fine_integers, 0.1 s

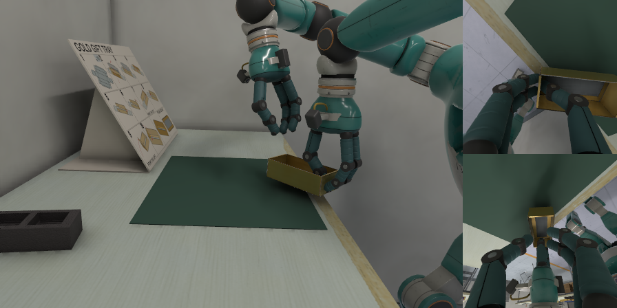R 568 -45 118, -18 29 -94, -85 -53 0, 21, tips 0 -19 145, 12 19 147, -12 18 147. L 507 49 37, -1 2 -100, 56 -83 -2, 0, tips 0 7 145, 12 -6 146, -12 -8 146. Base. Camera 801 589 234, -21 -94 -25, -98 21 3
56774,-4464,11815,-25699,14314,4520,2091,0,-1941,14548,1151,1892,14683,-1152,1828,14659,50712,4859,3666,-29837,-9128,132,0,0,679,14472,1152,-643,14630,-1152,-753,14567,0,0,0

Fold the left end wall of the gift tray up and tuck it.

56792,-4476,11812,-25699,14318,4510,2076,0,-1913,14520,1152,1858,14608,-1152,1799,14651,50708,4858,3673,-29846,-9108,138,0,0,-1421,13270,1151,1243,13639,-1152,781,13774,1010,1,0
